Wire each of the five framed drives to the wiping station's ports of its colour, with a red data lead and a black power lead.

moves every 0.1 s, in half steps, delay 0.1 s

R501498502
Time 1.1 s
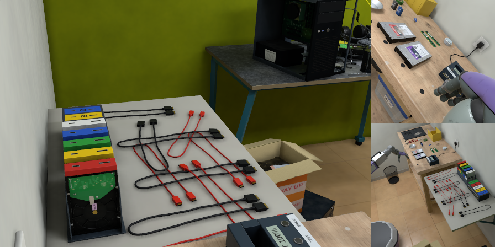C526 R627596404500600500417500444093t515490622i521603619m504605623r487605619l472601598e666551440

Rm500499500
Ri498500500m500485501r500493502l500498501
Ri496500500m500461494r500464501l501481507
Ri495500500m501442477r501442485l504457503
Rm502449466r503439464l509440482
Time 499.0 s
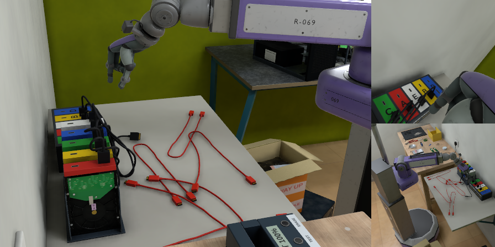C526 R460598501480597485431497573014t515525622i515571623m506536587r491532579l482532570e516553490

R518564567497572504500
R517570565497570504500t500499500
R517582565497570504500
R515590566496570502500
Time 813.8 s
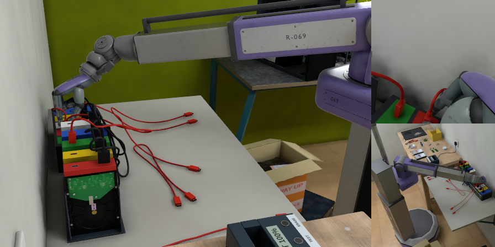C526 R424630509499592460407485467000t516541622i517565623m507533570r492529564l483531557e473585533

R502504499502500495500
R500504500503500492500
R500504500503500492500
R500504500503500492500
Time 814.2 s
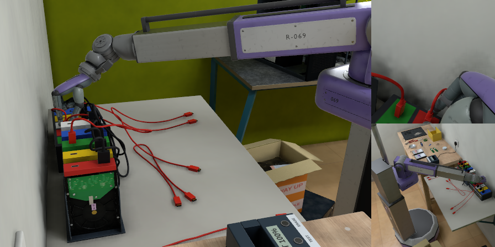C526 R424630509502592461406488467000t515541622i515565623m507533570r492529564l483531557e472584533

hold
R499506498502500495500
hold
hold
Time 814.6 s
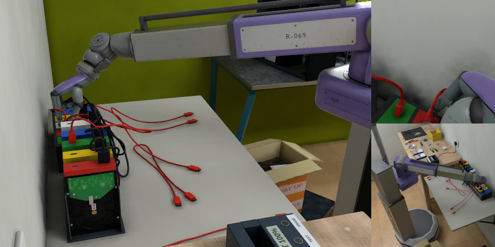C526 R424630509505592462406492467000t515541622i515565623m507533570r492529564l483531557e470583533

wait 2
R502504499
R503504501
R504504500
R504504500501498497500
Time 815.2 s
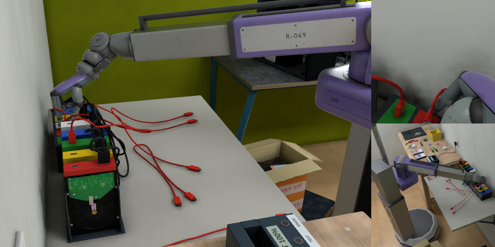C526 R424630509505592462406492467000t515541622i515565623m507533570r492529564l483531557e470583533

R503504501503498496500
R501504502504500494500
R500504500
hold
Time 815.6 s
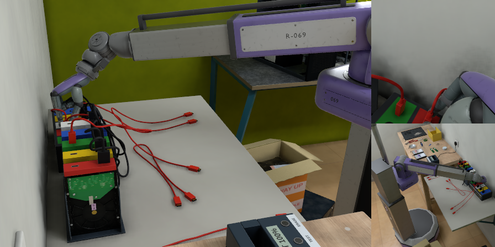C526 R425630509508593463406494467000t515541622i515565623m507533570r492529564l483531557e470583533

R502504499501500497500
hold
hold
R502504499t503524488i504474492
Rt505534479i507462484m500500501
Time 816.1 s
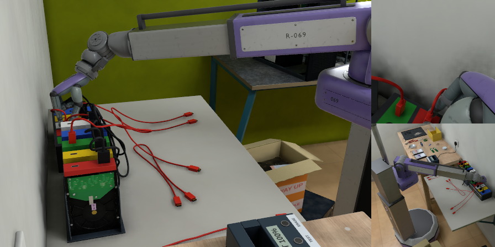C526 R425630509508592463406495467000t515541622i515565623m507533570r492529564l483531557e469582532

Rt506537476i508458481
R500504500t506537475m500499500
Ri508458480m500500499
R500504500
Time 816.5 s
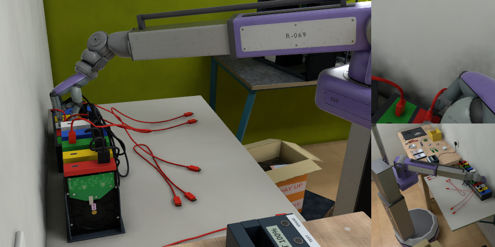C526 R424630509508592463406495467000t516542621i516565623m507533571r492529564l483531557e469582532

R499506498
hold
hold
R502506499
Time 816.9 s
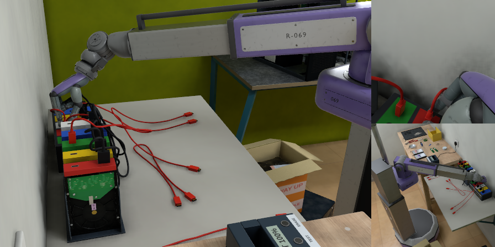C526 R424630509508592463406495467000t516542621i516565623m507533570r492529564l483531557e469582532

hold
hold
hold
R500508500
hold
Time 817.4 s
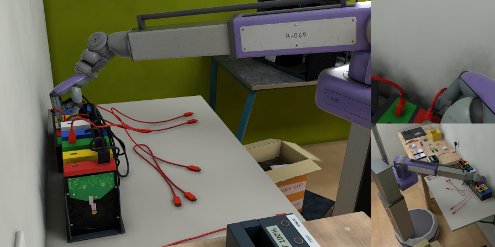C526 R424630508508592463406495467000t516542621i516565623m507533570r492529564l483531557e469583532

hold
hold
R502508499
R502510499
R499510498
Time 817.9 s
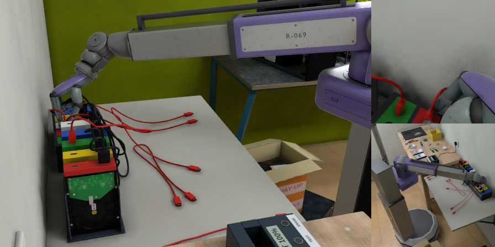C526 R424631509509592463406495467000t516543621i516565623m507533570r492529564l483531557e469583532

R497512499
hold
R499512498
R501512497
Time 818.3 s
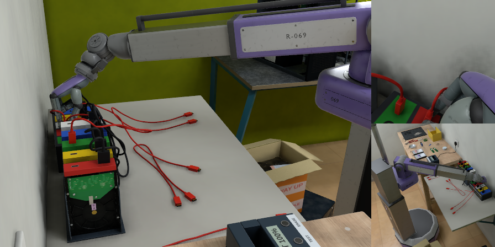C526 R424632509509592463406495467000t517543621i516565623m507533570r492529564l483531557e468584533

R505512497
hold
R504514498
R501514497
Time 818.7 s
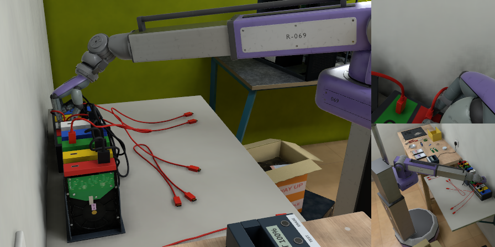C526 R425632509508592463406495467000t517544621i516566623m507533570r492529564l483531557e469584532

R499516498
hold
hold
R501510497
R499504498
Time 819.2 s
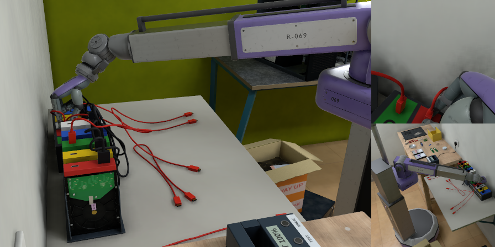C526 R425632509508592463406495467000t517544621i516566623m507533570r492529564l483531557e469584533

R499500498
R500498500
R502496499
R502494499
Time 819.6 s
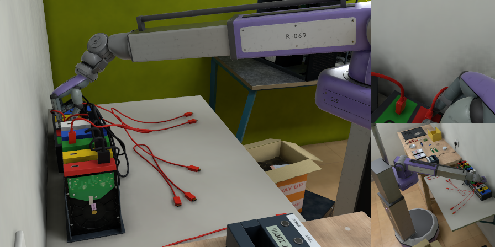C526 R425632509509593463406496467000t517543621i516566623m507533570r492529564l483531557e469583532

Rt504533480i507460483
Rt503526486i505468489m500499499r500499498l500500499
Rt503524487i505470490
Rt504528484i506466487r500500499l501500500
Rt504532481i506462485
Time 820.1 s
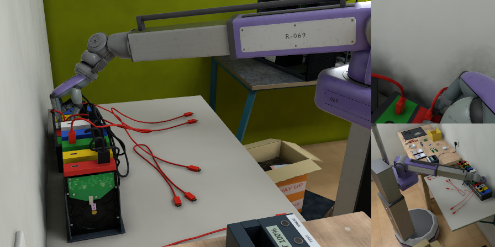C526 R424631509509593463406496467000t516543621i515566623m507532570r492528563l483531556e469583532

R501498502t503528484i506465487m500500501r500500501l500500502
R500498500t501512493i503479495m500500503r499499504l501499505
R499498498t499492499i500496499m500502509r499501510l500501513
R499498498t499485500i499503500m500503515r499501508l500501509
R500498500t499484501r500502506l500501506
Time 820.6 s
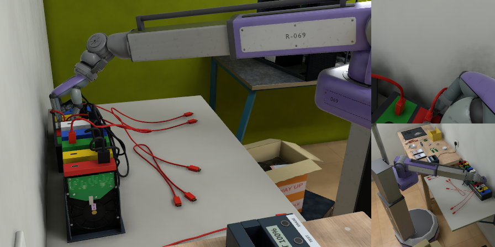C526 R424631508509593463406496467000t516540621i515565623m507533573r492528568l483530561e468583532

R500498500t500489501i500504500r500502505l500501502
R497496499t500496501m499501503r500502506l500501502
R497490499t500501500r499502506l500501502
R499480503m500501501r499502505l500501504
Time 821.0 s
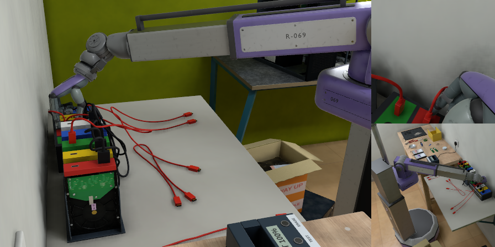C526 R424631509509593463406496467012t515525622i515569623m507535586r492531577l482532567e468583532

R500470504t500501500
R498454510
R497440512
R498444514r500500499
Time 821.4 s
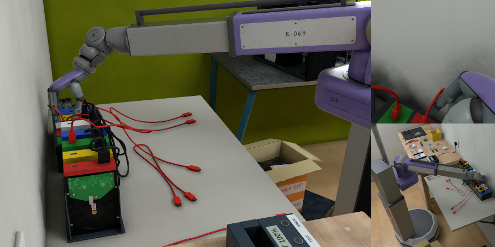C526 R423626509509593463406496467011t515527622i515569623m507536587r491532581l482533571e468578533

R501468506i500499500r500499497
hold
hold
hold
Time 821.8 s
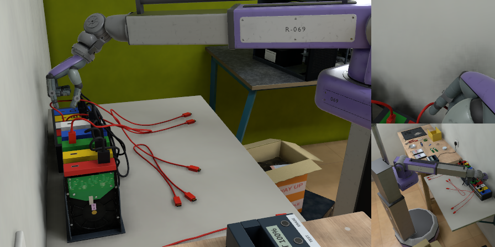C526 R423619511509593463406496467011t515527622i515569623m507536587r491532580l482533571e467572534

R503478501
R508456503
R518436505
R522436505
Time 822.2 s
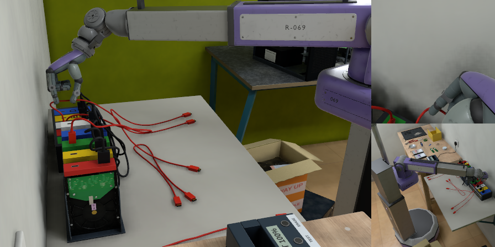C526 R424614512509593463406496467011t515527622i515568623m507536587r491532579l482533570e468569535

R517454503
hold
R503496501
hold
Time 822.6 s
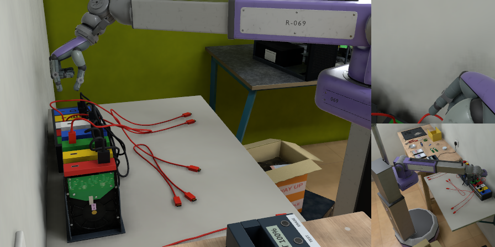C526 R426606512509593463406496467011t515527622i515568623m507536587r491532579l482533570e471561535

hold
B498504500
B492514500
B483528500
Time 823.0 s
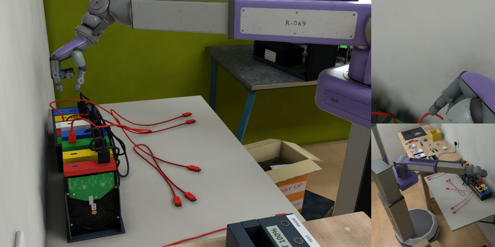C526 R427607512509593463406496467011t515527622i515568623m507536587r491532579l482533570e471561535

B477537500
B476540500
B479535500
B486524500
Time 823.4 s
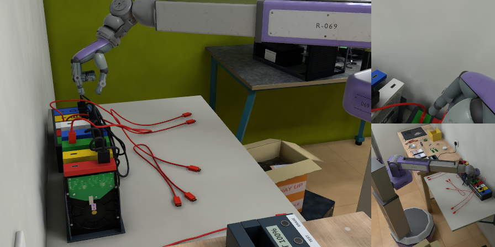C526 R444606504509593463406496467011t515527622i515568623m507536587r491532579l482533570e486561528

B494509500
hold
hold
hold
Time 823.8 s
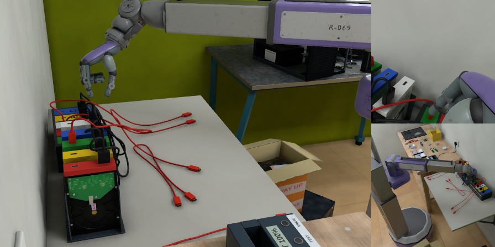C526 R448607503509593463406496467011t515527622i515568623m507536587r491532579l482533570e492562526

hold
hold
hold
R530504497501510497500t500501500i500503500
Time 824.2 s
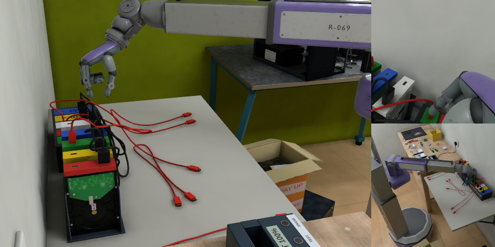C526 R448606503509593463406496467011t515527622i515568623m507536587r491532579l482533570e492561526

R560512492504524494500t500504500i499500500
R583516488506542490500i500499500
R587518488507556488500
R585520489509564487500i500498500
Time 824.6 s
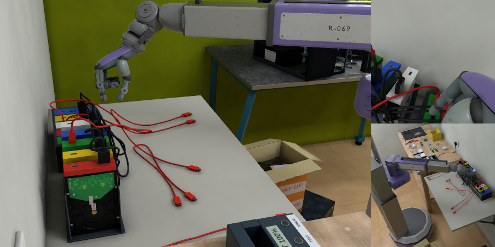C526 R459609501506593464401501486008t515530622i515569623m507536587r491532579l482533570e504562520

R582522486510566484500
R575522487510566484500i500498500
R574522487510568484500i500498500
R570524489510566484500i500498500
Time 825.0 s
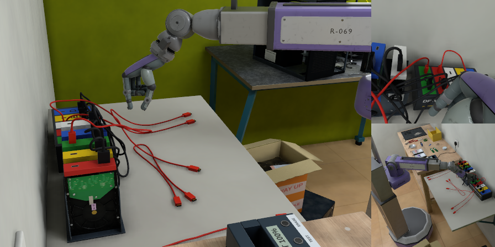C526 R474614499500595468406511531006t515530622i515567623m507536587r491532579l482533570e524563505

R569524487510566484500t500504499
R565526487510566484500t501513496i502489498m500499497r501499496l501499498
R563526488512568483500t500501500i500498500m499500500r501499498l500500501
R560528487511568481500t500496501i500501500m500500501l500500501
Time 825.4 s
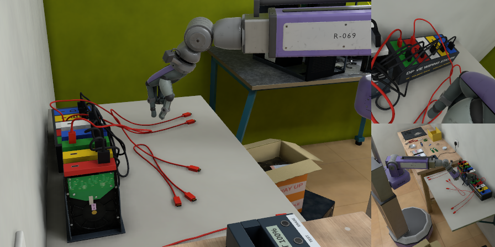C526 R488619497497597475430516570000t516537620i516560622m507536585r491531578l482532569e536564491

R558530488509566482500i499505501
R556532487509566482500
R552534489509568482500
R549536490511568481500
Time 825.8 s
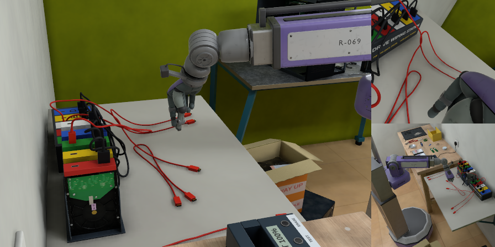C526 R499625495497598482470516594004t515531622i515564622m507536587r492531578l482532570e538568479

R546538489509568482500
R541542489509568482500
R536548492509566482500
R527558492508558483500
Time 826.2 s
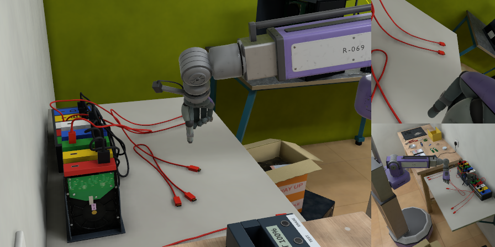C526 R508632493501599489516511598005t515531622i515564622m507536587r492531578l482532570e533574472

R519564493507546486500
R508560494502528490500
R501550497
R498528501
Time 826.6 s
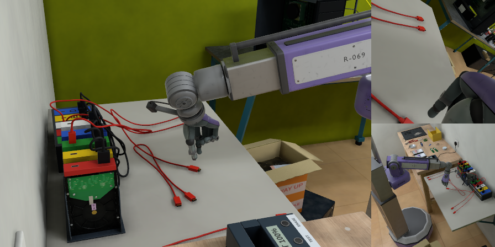C526 R511644492505600492543505590005t515531622i515564622m507536587r492531578l482532570e525585471

R498510501
R500500500
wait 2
R490514502501498502500
R483528506502498504500
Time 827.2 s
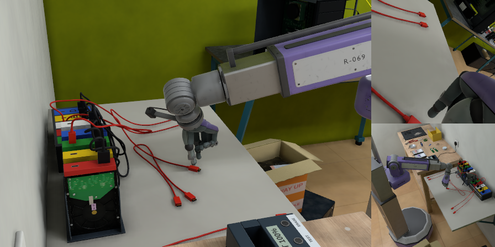C526 R511647492506599491543505590005t515531622i515564622m507536587r492531578l482532570e524588471

R483532506502498504500
R493522503
R498514501
R502510499
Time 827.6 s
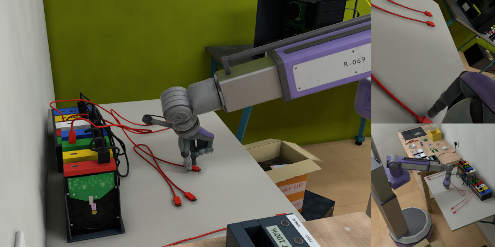C526 R508652493504600492542505591005t515531622i515564622m507536587r492531578l482532570e522593471

R502508499
R503506501
hold
R500506500
Ri500502500
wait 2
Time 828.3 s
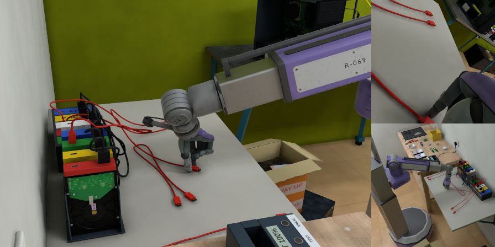C526 R508653493504600493541505591004t515531622i516563622m507536587r492531578l482532570e522594471

Rt500504500i500501500
Rt500505500
Rt500505500
Rt500505500
Rt500505500
Rt500506500i500504501
Rt500506499i500505500
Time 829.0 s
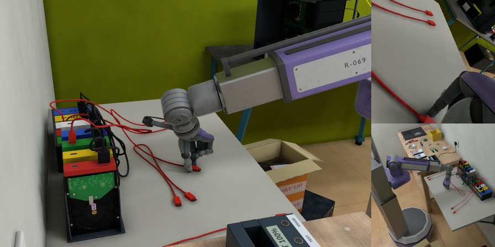C526 R508653493504600492541505591002t515534623i515565622m507536587r492531578l482532570e522594471

Rt500507499
Rt500507499
hold
Rt500506499
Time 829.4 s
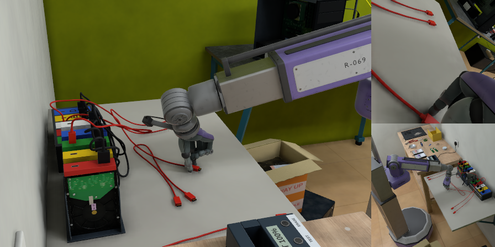C526 R508653493504600492541506591000t515538623i515567623m507536587r492531578l482532570e522594471

Ri499500500
Rt501507497i501493499m500499498l501500500
Rt502513494i502486497m500498496r500499496l501499497
Rt502517492i502483496m500498496l502499496
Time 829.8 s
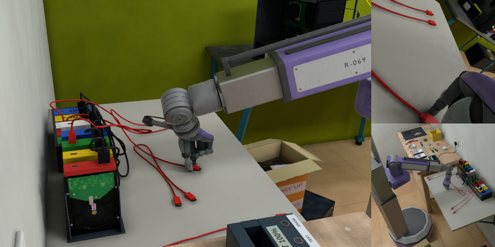C526 R508653493504600492541506591000t515538623i515567623m507537587r492531578l482532570e522594471

Ri502486497m500498496r500499496
Rm500498496r500499496l502499496
Rt502515494m500498496r500499496l501499496
R502502499m500498496r500499496l501499496
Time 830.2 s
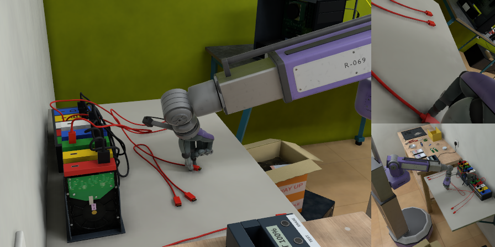C526 R508653493504600493541505591000t515540622i515564622m506535583r492530573l483530565e522594471

R502496499m500498496r500499496l501500497
R503486501m500499496r500499496l501500497
R501474502500500500500m500499496r500499496
R501464502i502486497m500499496r500499496l500500498
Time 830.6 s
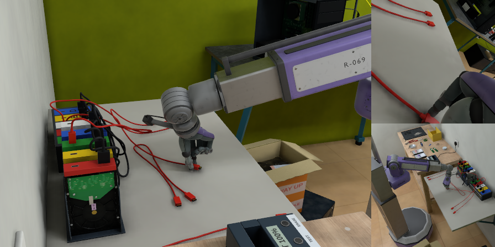C526 R509652493504600493542505591000t515540622i516564623m506534580r492529569l484530560e522593471

R500456500m501499496r500500496
R502462499m501499496l500501499
R500478500m500499496r499500497l500501499
Rm500499496r499500497
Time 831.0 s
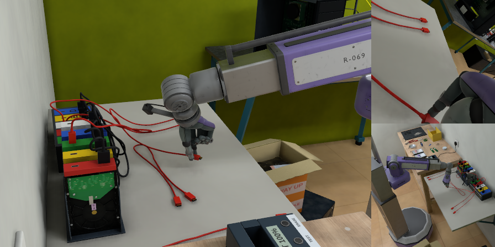C526 R509645493504600493541505591000t515539622i516564622m507533577r492528566l483530558e523587471

Rm500499496
hold
R502498504500498500500m500500497r500501498
R503482516500486500500
R505470533502470499500
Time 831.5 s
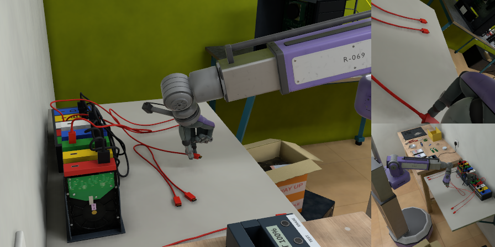C526 R508644493504600493541505591000t515539622i516564622m507532572r492528564l483531557e523586471

R507476552502452499500
R509494566502438499500
R510512573502432499500
R508522574502432499500
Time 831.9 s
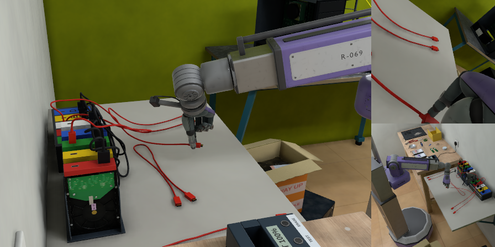C526 R510640502507600495514504599000t515539622i516564622m507533570r492529564l483531557e530583477

R507534567502438499500
R508540558503446501500
R507544543503464501500
R506540526501482502500
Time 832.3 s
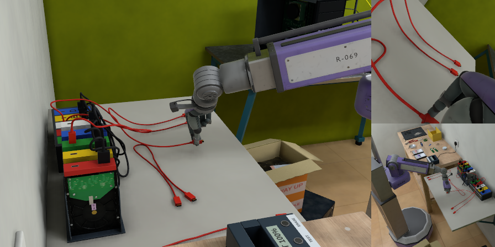C526 R511646515510600499472504596000t515539622i516564622m507533570r492529564l483531557e542587488

R501526511
hold
R500502500
hold
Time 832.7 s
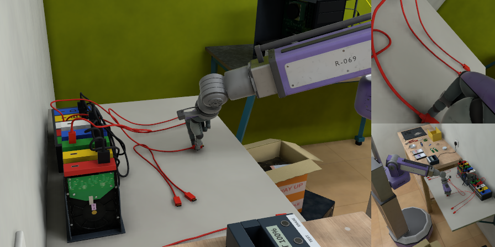C526 R512652519509600500464504593000t515539622i516564622m507533570r492529564l483531557e544592491

hold
R500502500t501507498i501493499r500500499
R500504500t501500500i500501500r500500501l501500500
Rt500499500r499500500l499500500
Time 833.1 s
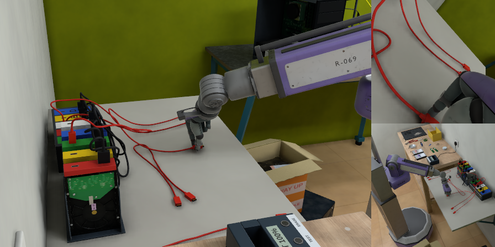C526 R512652519509600500464503593000t515539622i516564623m507533570r492529564l483531557e544592491

Rr500500499l499500500
Rt500500499i500501500r500500499l500500501
Rt500499499l501500500
Rt500495499i500505500m500500501r500500501l501500501
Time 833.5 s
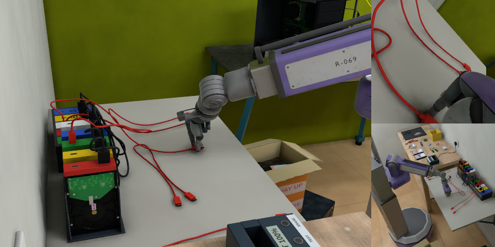C526 R512653519509600500464503593000t515537622i516565623m507533570r492529564l482531557e544593491

R500496500t500489500i500507500m500502505r500501507l500500506
R505482502m500502510r500501506l501499507
R509468505i500502500m500501506l500501507
R511458506i499499500m499502509r499501503l500501504
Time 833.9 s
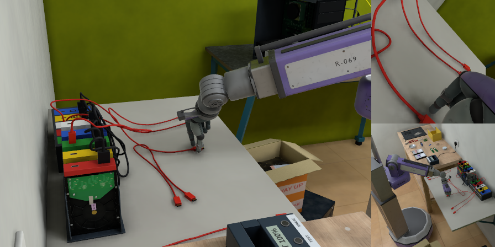C526 R512652519509600500464503593010t515528622i516572623m507534575r492529569l482530561e544592491

R511460506i499497500m499501506r499501503l500501503
R509472505m500501506r499501503l500501502
Ri500498500m500501504r500501503l500501502
R503498501502498499500r500501503l500501502
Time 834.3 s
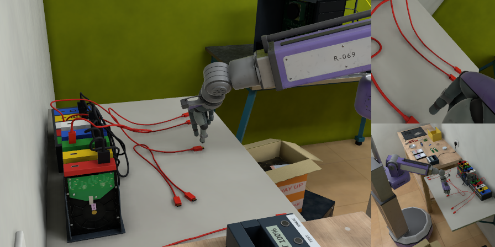C526 R514644520509600500464504593012t515526622i515570623m506535584r491531574l482531565e547586492

Rl500501502
R500500500r500500503l500501504
R495498498504504489500t500503500i501495499r500500502
R487494495515510471500t500505500
